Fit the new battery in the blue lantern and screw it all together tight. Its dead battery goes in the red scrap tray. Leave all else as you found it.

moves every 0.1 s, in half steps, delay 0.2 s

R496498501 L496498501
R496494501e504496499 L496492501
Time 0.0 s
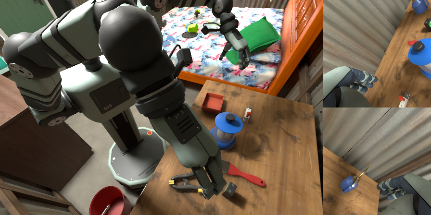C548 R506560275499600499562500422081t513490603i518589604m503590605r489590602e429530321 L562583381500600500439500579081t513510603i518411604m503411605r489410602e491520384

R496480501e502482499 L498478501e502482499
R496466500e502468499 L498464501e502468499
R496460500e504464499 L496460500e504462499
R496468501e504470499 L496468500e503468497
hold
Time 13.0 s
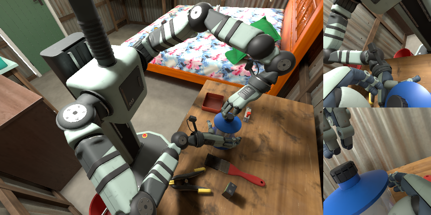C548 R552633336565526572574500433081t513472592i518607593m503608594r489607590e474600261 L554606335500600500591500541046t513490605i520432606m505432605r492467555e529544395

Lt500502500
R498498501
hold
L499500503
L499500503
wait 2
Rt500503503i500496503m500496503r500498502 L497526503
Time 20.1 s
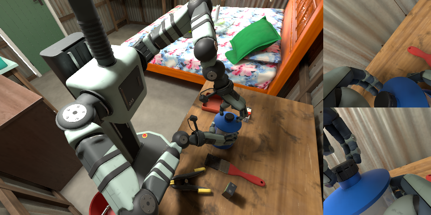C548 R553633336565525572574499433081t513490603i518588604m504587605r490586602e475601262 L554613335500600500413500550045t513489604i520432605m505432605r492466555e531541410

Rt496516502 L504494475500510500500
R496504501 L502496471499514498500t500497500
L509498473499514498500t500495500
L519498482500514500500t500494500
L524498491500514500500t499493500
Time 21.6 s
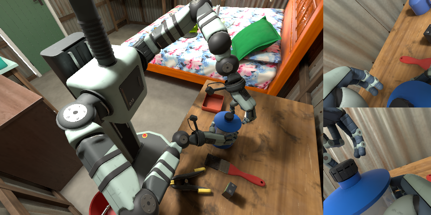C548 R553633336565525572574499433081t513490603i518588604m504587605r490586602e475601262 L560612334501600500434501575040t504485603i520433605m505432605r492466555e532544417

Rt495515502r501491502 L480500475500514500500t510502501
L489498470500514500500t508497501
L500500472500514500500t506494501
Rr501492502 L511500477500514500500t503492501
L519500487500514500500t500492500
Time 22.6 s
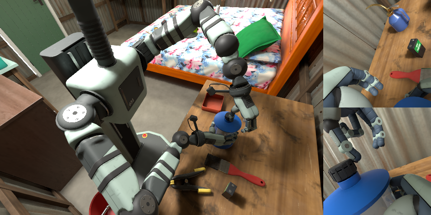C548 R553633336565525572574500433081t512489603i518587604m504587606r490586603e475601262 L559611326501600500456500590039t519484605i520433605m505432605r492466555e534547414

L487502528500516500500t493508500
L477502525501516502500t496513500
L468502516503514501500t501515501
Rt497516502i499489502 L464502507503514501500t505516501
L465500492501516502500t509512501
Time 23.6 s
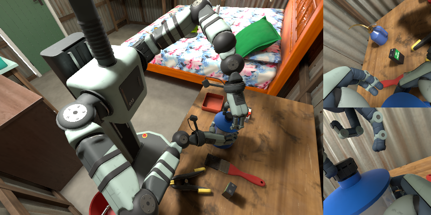C548 R553633336565525572574500433081t513490603i518588604m504587606r490586603e475601262 L552612329500600500481500598054t515499604i520433605m505432605r492466555e534547420

L520498491498514501500t497492500
L522500502498514501500t495493500
L520500514500514500500t493497500
L515500522500514500500t492500500
L506500528500514500500t493504500
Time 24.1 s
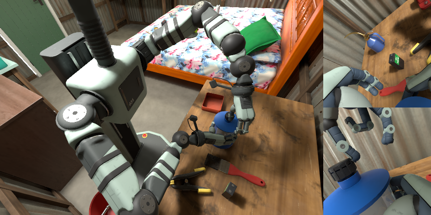C548 R553633336565525572574500433081t513490603i518588604m504587606r490586603e475601262 L556611325500600499494501600040t518485604i520433605m505432605r492466555e534548415

Rt497514502i499487503 L497502533500514500500t494509501e504508522
L484502531503514501500t497513501e504508522
L474502527503514501500t501515501e501502519
L474504527503510501500t505515501
L484510531t510512501
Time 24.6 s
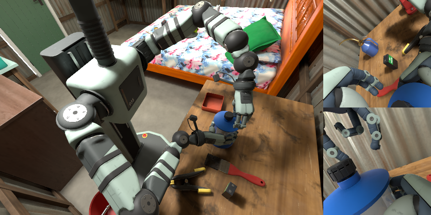C548 R552633337565525572574499433081t512489603i519587604m504587606r490586603e476601262 L556611330501600499506501600037t504482603i520433605m505432605r492466555e535549419

L494508525500502500500t512505501
Lt506498501
Lt501494500
hold
Lt499496500
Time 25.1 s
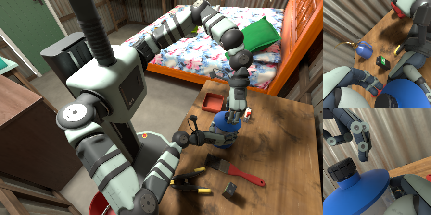C548 R553633336565525572574499433081t513489603i518587604m504586606r490585603e475601262 L554612336501600500511500599050t514495604i520433605m505432605r492466555e534549424

hold
L497498499
L498494488
L494490483500504500500
L482492485500518500500
L470494488500532500500t500497500
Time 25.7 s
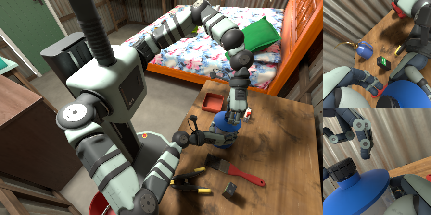C548 R553633336565525572574499433081t513489603i518587604m504586606r490586603e475601262 L554612335501600500510500599045t513490604i520433605m505432605r492466555e534549423

L469498486500538500500
L476498481500538500500t500494500
L485498478500538500500t499493500
L494498479500538500500t497492499
L505500483498540501500
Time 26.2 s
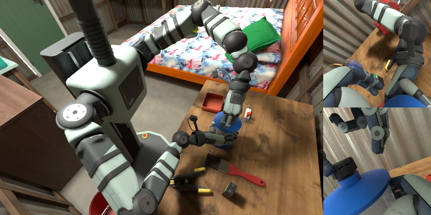C548 R553633336565525572574500433081t514489603i518587604m504586606r490585603e475601262 L548611331501600500538500592048t515492605i520433605m505432605r492466555e534547417

L514500491498540501500t494496499
L518500502500538500500t493501500
L517498511500538500500t494504501
L516498522500538500500t495508501
L511498530500538500500t497511501
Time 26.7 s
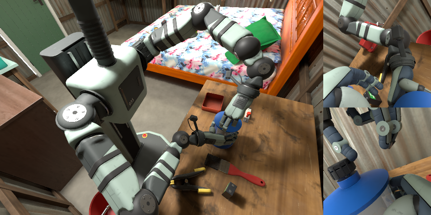C548 R553633336565525572574500433081t514489603i518587604m504586606r490585603e475601262 L549611328500600500568500573035t513479603i520433605m505432605r492466555e533546405

L501500538501538502500t501511501
L499504539503534501500t504511501
L510506533502520499500t508508501
L518508521500506500500t508503501
Lt504499500
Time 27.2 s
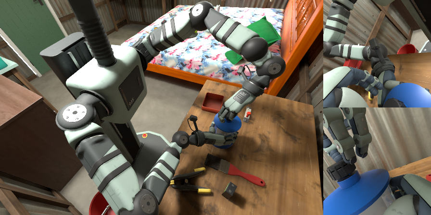C548 R553633336565525572574499433081t513489603i518587604m504586606r490585603e475601262 L552611335501600500588499548048t507492604i520433605m505432605r492466555e531544399

L504502505t501496500
hold
Lt500497500
L498500501
L500502500
L500504500
L500502500
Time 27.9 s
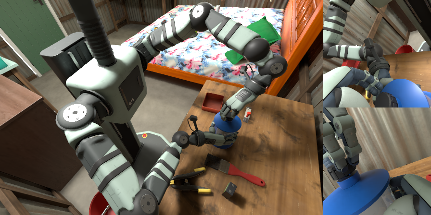C548 R553633336565525572574499433081t513489603i518587604m504586606r490585603e475601262 L554612337500600500588500547045t513490605i520433605m505432605r492466555e531545399

hold
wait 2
Lt500496500i500504500m500504500
Lt500495500i500505500m500505500
Li500505500m500505500
Lt500496500i500504500m500505500
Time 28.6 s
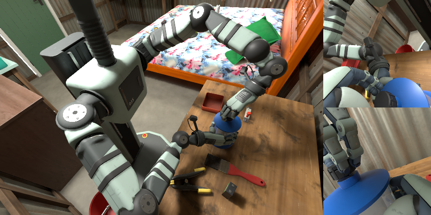C548 R553633336565525572574499433081t513489603i518587604m504586606r490585603e475601262 L554612337500600500588500547043t513489605i520434605m505433605r492466555e531545399

Rt495514502m499488501r500492502 Lt500496500i500504500m500505500
Lt500496500i500504500m500505500
Lt500496500i500504500m500505500
Ri500488502m499488500r500494501 Lt499495500i500504500m500500499
Lt500495499i500502500m500502499
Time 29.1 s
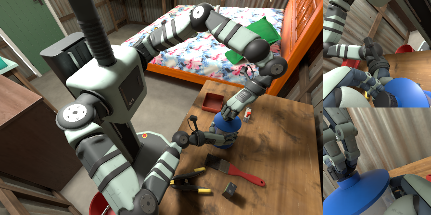C548 R553633336565525572574499433081t513489603i518587604m504586606r490585603e475601262 L554612337500600500588500547030t513483605i520441605m505441605r492466555e531545399

Lt501487497i499505499m500506498r500500498
Lt502482495i499508498m500510497
Lt501486496i499506498m500508497r500500498
L498500501500468500500t501486496i499508498m499509497r500500498
L498502501500426500500r500500498
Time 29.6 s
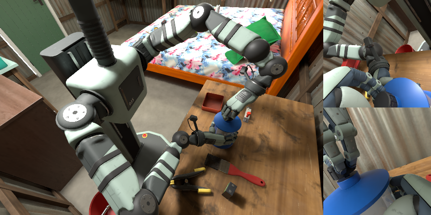C548 R553633336565525572574500433081t512489603i519587604m504586606r490585603e475601262 L554612337500600500588500547026t513480604i520442605m505441605r492466554e531545399

L498500505500398500500r500500498e522522611
L498500505501392497500t501485496r500500498
L499502503501390497500t501482495i499508498m500510497r500500498
L500502500499390498500t502481495i499510498m500511497r500500498
Rt497515502 L501502502499390498500t502480494i499511497m500512496r500499498e494498530
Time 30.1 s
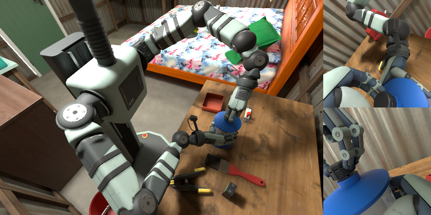C548 R553633336565525572574500433081t512489603i519587604m504586606r490585603e475601262 L554612337500600500542500591025t513480604i520443605m505442605r492466551e535548419

L501502502501390497500r500499498
L501502502502388499500i498511497
L501502502501388497500t501480494r500499499e486462428
L501500504501388497500
L500500504501390497500e465454376
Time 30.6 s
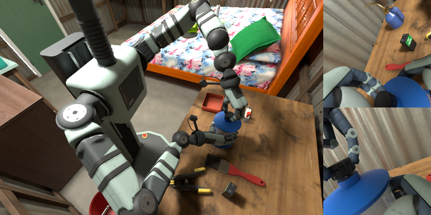C548 R553633336565525572574500433081t513489603i519587604m504586606r490585603e475601262 L554612337500600500445500584025t514479604i521442605m505442605r492465548e532545423

L500500504501388497500e436444361
L500498504499388498500e413448355
L500492504499418498500e425466395
L501486504499462498500e457480452
L502488506
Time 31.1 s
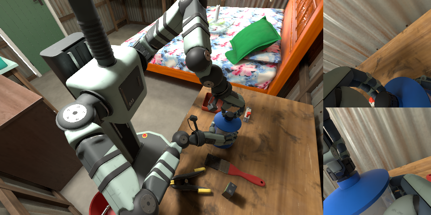C548 R553633336565525572574500433081t513489603i519587604m504586606r490585603e476601262 L554612336500600500400500499025t515480604i520443605m505443605r492464547e519532392

L500494504t499484496i499508498m500509497
Lt498486496i499507498m500508497
hold
hold
Rt497514502i498488503 Lt501485496
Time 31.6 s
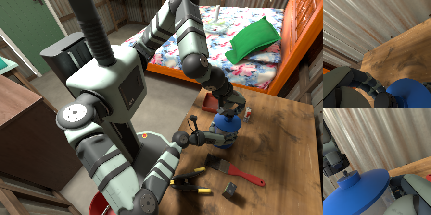C548 R553633336565525572574500433081t513489603i519587604m504586606r490586603e475601262 L554610337500600499401500483025t513480604i520443605m505442605r492464547e513529387

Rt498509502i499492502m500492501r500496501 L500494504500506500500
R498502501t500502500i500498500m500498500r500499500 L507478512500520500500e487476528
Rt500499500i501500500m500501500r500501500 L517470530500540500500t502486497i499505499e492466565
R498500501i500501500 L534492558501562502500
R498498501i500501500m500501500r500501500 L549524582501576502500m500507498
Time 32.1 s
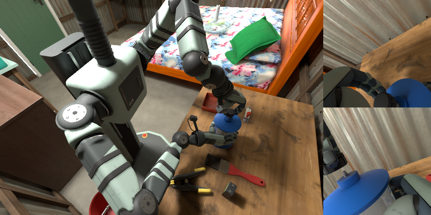C548 R553633336565525572574500433081t513488603i519587604m504587606r490586603e476601262 L555609338500600500401500489025t512480604i520444605m505442605r492464547e512527389

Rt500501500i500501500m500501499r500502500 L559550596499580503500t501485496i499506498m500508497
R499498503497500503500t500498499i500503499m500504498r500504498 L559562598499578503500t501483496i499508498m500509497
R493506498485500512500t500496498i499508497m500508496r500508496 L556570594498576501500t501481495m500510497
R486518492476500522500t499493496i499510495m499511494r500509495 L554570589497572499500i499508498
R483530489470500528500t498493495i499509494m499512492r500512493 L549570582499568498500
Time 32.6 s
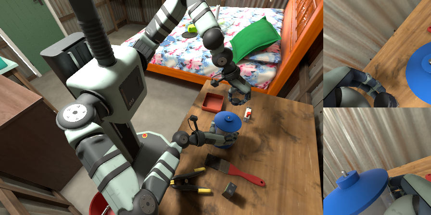C548 R553633336565527571574500433081t513486602i519590604m504589605r490588603e475600262 L568615358499600500414499551025t513480604i520443605m505442605r492464547e522531426

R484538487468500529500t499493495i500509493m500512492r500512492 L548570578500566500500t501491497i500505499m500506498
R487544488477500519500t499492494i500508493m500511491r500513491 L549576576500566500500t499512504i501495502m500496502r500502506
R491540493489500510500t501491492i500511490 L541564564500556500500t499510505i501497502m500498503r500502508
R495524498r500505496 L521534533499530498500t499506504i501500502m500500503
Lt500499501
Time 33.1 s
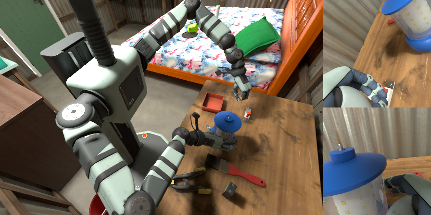C548 R549642333557555562574500433081t512475595i518603597m504607594r490606592e475593260 L583635380500600500459500591000t514464600i519451603m505452603r492465548e529550444

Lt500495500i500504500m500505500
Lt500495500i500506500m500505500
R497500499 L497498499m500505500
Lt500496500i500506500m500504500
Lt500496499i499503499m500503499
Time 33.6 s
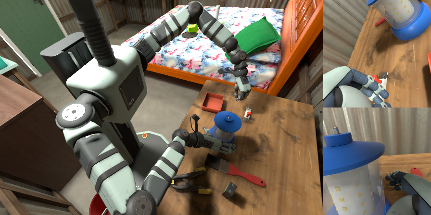C548 R549645333555557561574500433081t513469589i518610590m503610590r490611588e476594260 L586639384501600500472501596002t513467604i520453606m505454606r492466555e530554444

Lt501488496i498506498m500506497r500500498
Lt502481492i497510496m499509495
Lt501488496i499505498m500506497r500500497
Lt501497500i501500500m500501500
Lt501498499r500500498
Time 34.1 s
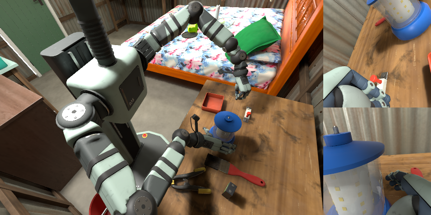C548 R549645333555557561574500433081t513469589i518610590m503610590r490611588e475594260 L586639384501600500472500596000t512464604i519459605m505459605r492466554e530554444

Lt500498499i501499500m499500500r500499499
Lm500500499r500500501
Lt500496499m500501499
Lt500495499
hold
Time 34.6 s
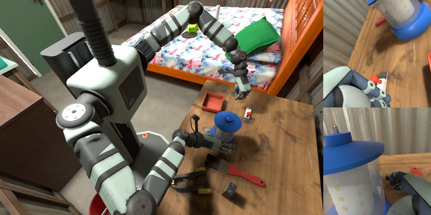C548 R549645333555557561574500433081t513469589i518610590m503610590r490611588e475594260 L586639384501600500472500596000t512465604i520460605m504458605r492466552e530554444

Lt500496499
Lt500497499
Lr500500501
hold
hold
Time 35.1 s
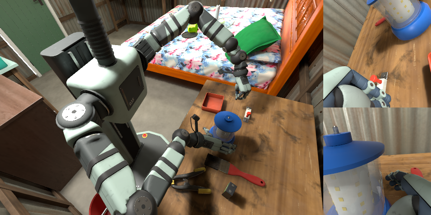C548 R549645333555557561574500433081t513469589i518610590m503610590r490611588e475594260 L586639384501600500472500596000t512465605i520460605m505458605r492466553e531554444

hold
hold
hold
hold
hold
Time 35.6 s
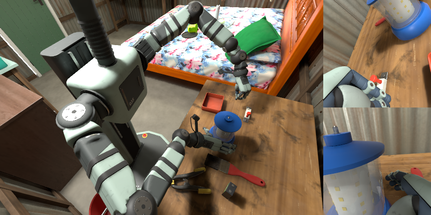C548 R549645333555557561574500433081t513469589i518610590m503610590r490611588e475594260 L586639384501600500472500596000t512465605i520460605m505458605r492466554e531554444

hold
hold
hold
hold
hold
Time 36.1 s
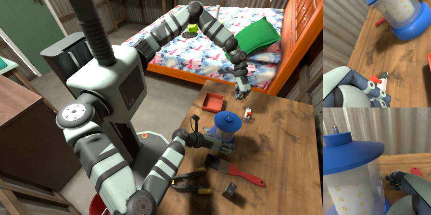C548 R549645333555557561574500433081t513469589i518610590m503610590r490611588e475594260 L586639384501600500472500596000t512465605i520460605m505458605r492466554e530554444

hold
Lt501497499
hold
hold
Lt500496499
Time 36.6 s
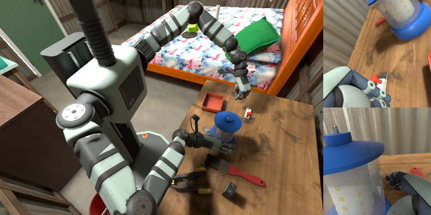C548 R549645333555557561574500433081t513469589i518610590m503610590r490611588e475594260 L586639384501600500471500596000t512465605i520460605m505458605r492466554e530554444

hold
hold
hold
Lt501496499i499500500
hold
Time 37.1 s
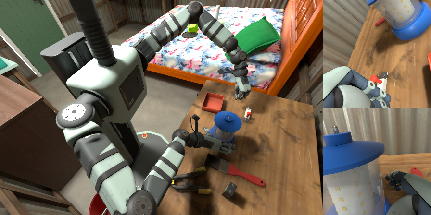C548 R549645333555557561574500433081t513469589i518610590m503610590r490611588e475594260 L586639384501600500472500596000t512464605i520459605m505458605r492466554e531554444

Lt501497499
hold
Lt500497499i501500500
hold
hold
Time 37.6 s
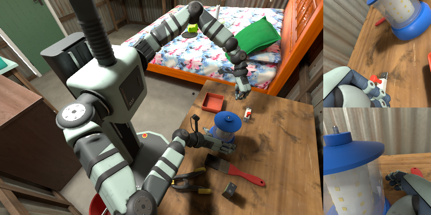C548 R549645333555557561574500433081t513469589i518610590m503610590r490611588e475594260 L586639384501600500472500596000t512464605i520459605m505458605r492466554e531554444

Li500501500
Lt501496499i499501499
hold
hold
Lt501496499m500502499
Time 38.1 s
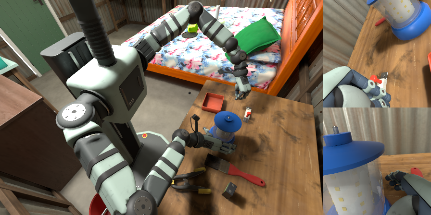C548 R549645333555557561574500433081t513469589i518610590m503610590r490611588e475594260 L586639384501600500472500596000t512464605i521458605m505458605r492466554e531554444

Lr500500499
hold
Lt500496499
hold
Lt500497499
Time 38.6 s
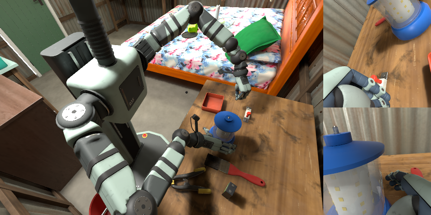C548 R549645333555557561574500433081t513469589i518610590m503610590r490611588e475594260 L586639384501600500472500596000t513463605i520457605m505458605r492466553e531554444

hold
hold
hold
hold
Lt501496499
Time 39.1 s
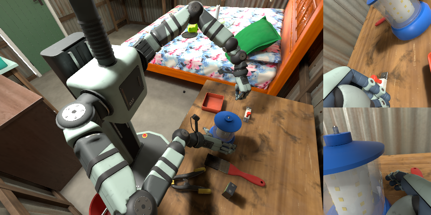C548 R549645333555557561574500433081t513469589i518610590m503610590r490611588e475594260 L586639384501600500471500596000t512463605i520457605m505458605r492466553e531554444

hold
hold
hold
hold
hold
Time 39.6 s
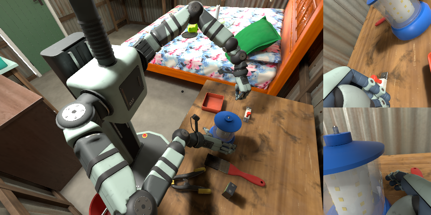C548 R549645333555557561574500433081t513469589i518610590m503610590r490611588e475594260 L586639384501600500471500596000t513463605i520457605m505458605r492466553e531554444

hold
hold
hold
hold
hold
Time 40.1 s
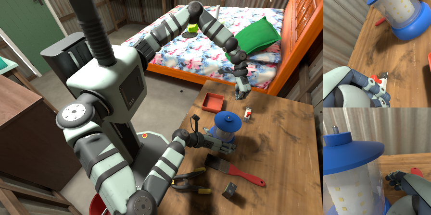C548 R549645333555557561574500433081t513469589i518610590m503610590r490611588e475594260 L586639384501600500472500596000t513463605i520457605m505458605r492466553e531554444

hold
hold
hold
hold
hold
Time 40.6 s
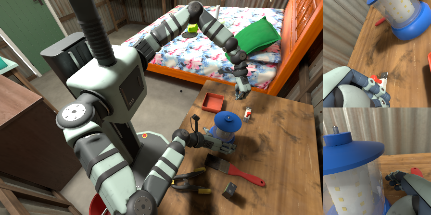C548 R549645333555557561574500433081t513469589i518610590m503610590r490611588e475594260 L586639384501600500471500596000t513463605i520457605m505458605r492466553e531554444

L508476516t500497499i499502500
L519454535500498500500t500506501i501494502m501493501r500500501
L528438558501482502500t500522501i502480502m501481501r500500502
L535438577501464504500t500530500i501472500m500472500r500500503
L538452586502442506500t500527499i499474499m500479500
L536472587503424509500m500483499
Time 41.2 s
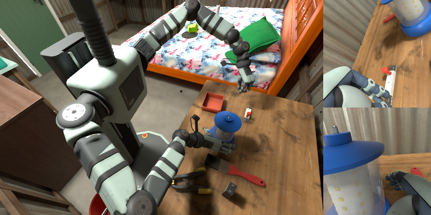C548 R549645333555557561574500433081t513469589i518610590m503610590r490611588e475594260 L590632391500600500467500594006t513470606i521451607m505451606r492466554e528551447

L534484586505416509500t500508499i499492498
L533486584505416509500m500495499
L532486582505416509500e499498498
L533486584505416509500
L531488584505416509500
